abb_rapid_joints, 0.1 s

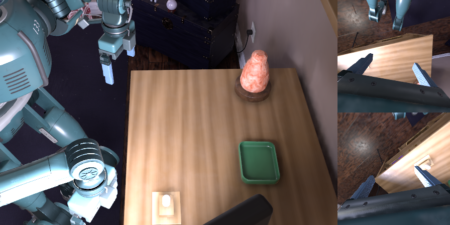R joints 105 51 -93 94 -80 98 -137, 482 -267 973, 0 0 -100, 0 100 0, 110. L joints 110 37 -80 118 115 -101 85, 334 113 1033, 0 0 -100, 0 100 0, 110. Torso joints 306. Base. Camera 801 -603 1823, -27 59 -76, 91 41 0
T_ROB_R: MoveAbsJ [105.3,51.1,-93.2,94.0,-79.7,98.0,-136.5], vmax, fine, tool0;
T_ROB_R: g_MoveTo 110.0;
T_ROB_L: MoveAbsJ [110.0,37.5,-79.6,118.5,115.3,-101.5,85.1], vmax, fine, tool0;
T_ROB_L: g_MoveTo 110.0;
Set_torso [306.1];
Set_base [0.0,0.0,0.0];

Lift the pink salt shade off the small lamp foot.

T_ROB_R: MoveAbsJ [105.4,51.1,-93.2,94.1,-79.7,98.0,-136.5], vmax, fine, tool0;
T_ROB_L: MoveAbsJ [110.1,37.5,-79.6,118.7,115.3,-101.5,85.2], vmax, fine, tool0;
Set_base [22.8,4.9,-4.8];
